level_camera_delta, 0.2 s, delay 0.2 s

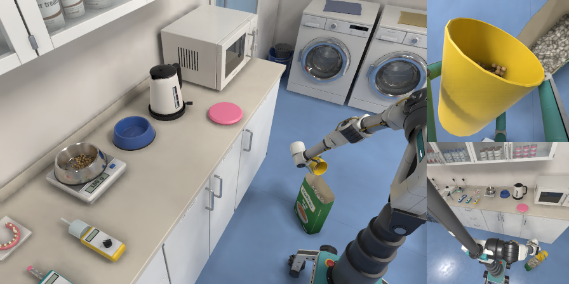R 642 1377 1239, 56 80 23, -72 60 -35, 47, tips 0 -69 201, 11 6 200, 1 8 197. Base. Camera 1798, 1 68 73, 100 -1 0

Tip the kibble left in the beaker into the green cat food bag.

R509517502536503512485t500517502i498492498m506483495 B500500500
